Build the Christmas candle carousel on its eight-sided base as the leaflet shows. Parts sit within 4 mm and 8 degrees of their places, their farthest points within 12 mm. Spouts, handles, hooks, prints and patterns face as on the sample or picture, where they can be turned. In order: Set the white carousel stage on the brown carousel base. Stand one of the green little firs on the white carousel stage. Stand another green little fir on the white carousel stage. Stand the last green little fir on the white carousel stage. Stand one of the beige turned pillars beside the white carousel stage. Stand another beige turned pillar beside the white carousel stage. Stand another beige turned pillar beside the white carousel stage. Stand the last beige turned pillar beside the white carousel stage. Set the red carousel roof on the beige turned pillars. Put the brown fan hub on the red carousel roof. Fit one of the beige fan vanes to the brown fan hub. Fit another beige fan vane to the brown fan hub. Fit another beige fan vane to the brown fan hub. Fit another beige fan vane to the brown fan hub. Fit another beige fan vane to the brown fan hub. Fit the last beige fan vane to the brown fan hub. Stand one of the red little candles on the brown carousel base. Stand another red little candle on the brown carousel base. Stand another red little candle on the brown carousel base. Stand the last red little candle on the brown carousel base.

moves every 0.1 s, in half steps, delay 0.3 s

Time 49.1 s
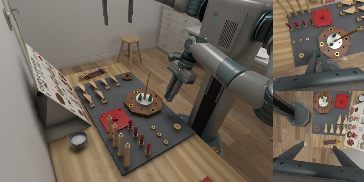C538 R478575490500600500412500453128e495535569 L542631404475596490451496587017e594571334

L415512552503476504500
L426526542501486503500
L439540535
L457548524
L475546515
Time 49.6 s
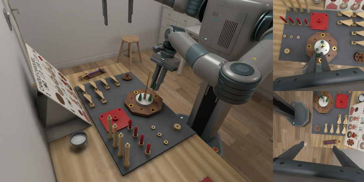C538 R478575490500600500412500453128e495535569 L526630420478596485429495570017e573568351

L490536506
hold
hold
hold
hold
